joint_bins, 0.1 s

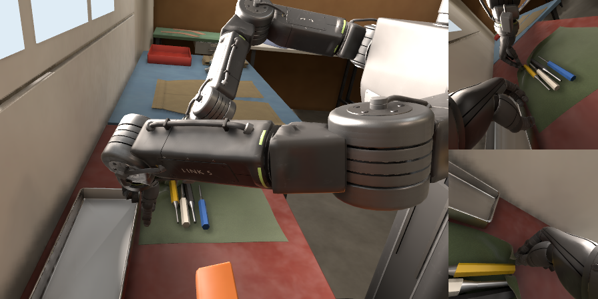R joints 100 17 -126 94 59 -69 118, 568 -85 28, 0 0 -100, 89 -46 0, 0, tips 12 36 106, 20 41 105, 5 42 107, -9 36 47, -18 35 43. L joints 84 27 -100 61 127 -57 -68, 598 95 49, 0 0 -100, -4 100 0, 28, tips 12 -19 104, 20 -60 105, 5 -59 105, -8 -34 56, -18 -33 50. Torso joints 672. Base. Camera 560 612 425, -15 -89 -42, -99 12 10

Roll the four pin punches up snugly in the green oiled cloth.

128 131 127 128 127 131 125 0 128 128 128 128 128 128 128 128 128 128 128 128 128 128 128 128 128 128 128 128 128 128 88 128 128 128 128 128 128 128 128 128 128 128 128 128 128 128 128 128 128 128
